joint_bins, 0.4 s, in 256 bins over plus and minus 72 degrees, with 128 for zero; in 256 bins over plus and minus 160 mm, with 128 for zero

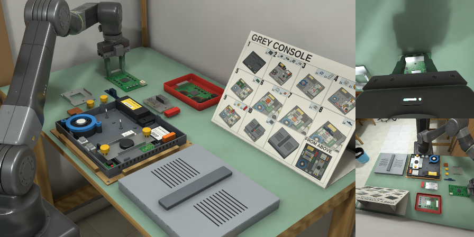R joints -33 60 38 0 82 -48, 680 330 11, 0 0 -100, 99 -14 0, 47. Torso joints 300. Base. Camera -286 -892 734, 63 58 -52, 68 -73 0

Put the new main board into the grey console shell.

128 122 122 128 140 128 87 128 128 128 128
